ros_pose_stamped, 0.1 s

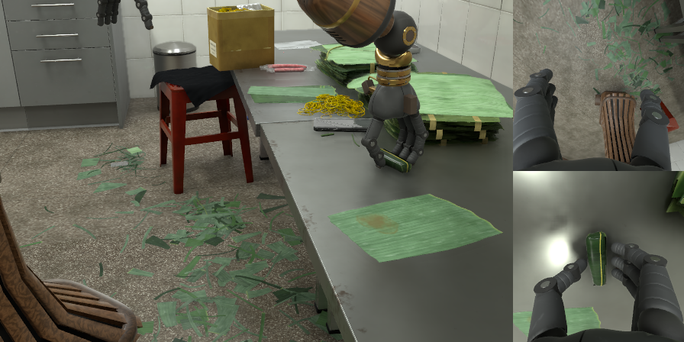R 516 -516 599, 6 -4 -100, 87 -49 7, 36, tips 0 -27 144, 23 27 147, 0 27 147, -23 28 147. L 580 236 787, 0 0 -100, 0 -100 0, 126, tips 0 76 145, 23 -74 147, 0 -74 147, -23 -74 147. Camera -472 -889 1010, 75 53 -39, 57 -82 -1
right_pose: {position: {x: 0.5157, y: -0.5164, z: 0.5989}, orientation: {x: 0.862, y: 0.505, z: 0.017, w: 0.031}}
right_gripper: {position: 0.0364}
right_thumb: {thumb_x: 0.0000, thumb_y: -0.0266, thumb_z: 0.1441}
right_index: {index_x: 0.0230, index_y: 0.0274, index_z: 0.1468}
right_middle: {middle_x: 0.0000, middle_y: 0.0275, middle_z: 0.1468}
right_ring: {ring_x: -0.0230, ring_y: 0.0277, ring_z: 0.1466}
left_pose: {position: {x: 0.5798, y: 0.2356, z: 0.7868}, orientation: {x: 1.000, y: -0.001, z: 0.000, w: 0.000}}
left_gripper: {position: 0.1261}
left_thumb: {thumb_x: 0.0000, thumb_y: 0.0758, thumb_z: 0.1449}
left_index: {index_x: 0.0230, index_y: -0.0741, index_z: 0.1465}
left_middle: {middle_x: 0.0000, middle_y: -0.0741, middle_z: 0.1465}
left_ring: {ring_x: -0.0230, ring_y: -0.0741, ring_z: 0.1465}

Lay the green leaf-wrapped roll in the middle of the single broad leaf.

right_pose: {position: {x: 0.5146, y: -0.5149, z: 0.5972}, orientation: {x: 0.862, y: 0.505, z: 0.016, w: 0.032}}
right_gripper: {position: 0.0281}
right_thumb: {thumb_x: 0.0000, thumb_y: -0.0241, thumb_z: 0.1451}
right_index: {index_x: 0.0230, index_y: 0.0223, index_z: 0.1467}
right_middle: {middle_x: 0.0000, middle_y: 0.0225, middle_z: 0.1468}
right_ring: {ring_x: -0.0230, ring_y: 0.0232, ring_z: 0.1466}
left_pose: {position: {x: 0.5792, y: 0.2362, z: 0.7865}, orientation: {x: 1.000, y: 0.000, z: 0.000, w: 0.000}}
